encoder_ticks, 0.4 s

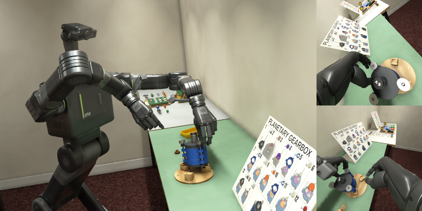R joints 123 12 -112 126 -118 88 -3, 429 3 226, 45 40 -80, 67 -74 1, 0, tips 15 38 124, 16 55 125, 7 44 74, -10 40 66, -22 39 59. L joints 86 36 -83 89 77 -57 13, 564 93 142, 0 0 -100, -75 66 0, 34, tips 14 -22 124, 24 -71 125, 6 -71 125, -10 -40 66, -22 -39 59. Torso joints 293. Base. Camera 1139 -1040 628, -55 80 -24, 84 53 -12
3448,2182,771,3479,710,3047,2010,0,15,38,124,16,55,125,7,44,74,-10,40,66,-22,39,59,3027,2461,1099,3066,2922,1405,2201,34,14,-22,124,24,-71,125,6,-71,125,-10,-40,66,-22,-39,59,293,0,0,2048

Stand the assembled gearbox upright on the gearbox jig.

3343,2078,704,3433,501,3085,2212,0,15,37,124,16,56,125,6,43,74,-10,40,66,-21,39,59,3023,2462,1097,3067,2918,1409,2203,34,16,-23,124,23,-71,125,7,-70,125,-10,-40,66,-21,-39,60,293,0,0,2048
